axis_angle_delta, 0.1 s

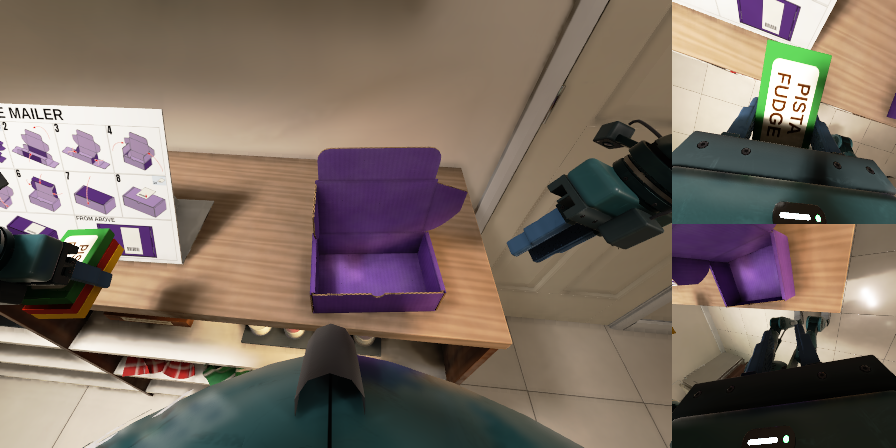R 343 -253 217, 7 43 -90, 5 -90 -42, 30. L 341 359 159, 34 0 -94, 0 -100 1, 62. Base. Head -1 48. Camera 109 -1 525, 67 -1 -74, -1 -100 0

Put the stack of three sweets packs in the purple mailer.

right position: -0.1 0.0 0.0
left position: -0.1 0.0 0.1; rotation: -0.18 -0.98 -0.02 0.1; gripper: 5.2
base: -0.1 -1.2 0.1
head: -0.1 0.0
